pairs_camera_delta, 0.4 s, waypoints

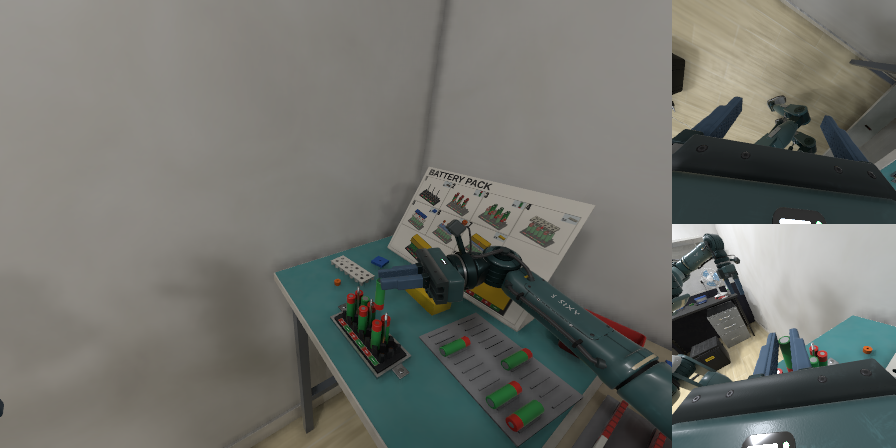R 94 103 478, -99 12 3, -2 -41 91, 17. L -428 223 245, 0 91 42, 69 -30 65, 110. Base. Head 14 25. Camera 446, 0 -91 -42

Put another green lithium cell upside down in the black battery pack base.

R: position x=+0 y=+47 z=+21 rotation rx=+0.0 ry=+0.0 rz=-0.1 grip=-8 | L: position x=+0 y=+0 z=+0 | base forward=+0 left=+0 turn_left=+0.0
